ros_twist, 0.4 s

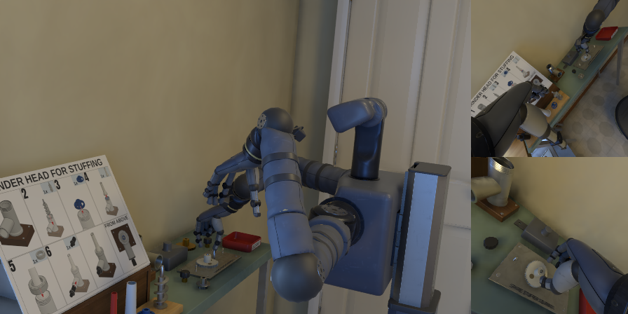R 494 -8 70, 0 0 -100, 100 0 0, 19, tips 15 23 124, 15 70 126, 7 44 74, -10 40 66, -21 39 59. L 250 350 317, 0 0 -100, -94 34 0, 96, tips 15 12 123, 21 -106 124, 4 -106 125, -13 -107 122, -28 -104 102. Base. Camera -261 1520 669, 40 -90 -19, -91 -42 7

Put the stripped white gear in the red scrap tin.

right_twist: {linear: {x: -0.002, y: 0.000, z: -0.028}, angular: {x: 0.00, y: 0.00, z: 0.00}}
right_gripper: {position: 0.019}
right_thumb: {thumb_x: 0.000, thumb_y: 0.000, thumb_z: 0.000}
right_index: {index_x: 0.000, index_y: 0.000, index_z: 0.000}
right_middle: {middle_x: 0.000, middle_y: 0.000, middle_z: 0.000}
right_ring: {ring_x: 0.000, ring_y: 0.000, ring_z: 0.000}
right_little: {little_x: 0.000, little_y: 0.000, little_z: 0.000}
left_twist: {linear: {x: 0.000, y: 0.000, z: 0.000}, angular: {x: 0.00, y: 0.00, z: 0.00}}
left_gripper: {position: 0.096}
left_thumb: {thumb_x: 0.000, thumb_y: 0.000, thumb_z: 0.000}
left_index: {index_x: 0.000, index_y: 0.000, index_z: 0.000}
left_middle: {middle_x: 0.000, middle_y: 0.000, middle_z: 0.000}
left_ring: {ring_x: 0.000, ring_y: 0.000, ring_z: 0.000}
left_little: {little_x: 0.000, little_y: 0.000, little_z: 0.000}
cmd_vel: {linear: {x: 0.000, y: 0.000}, angular: {z: 0.000}}
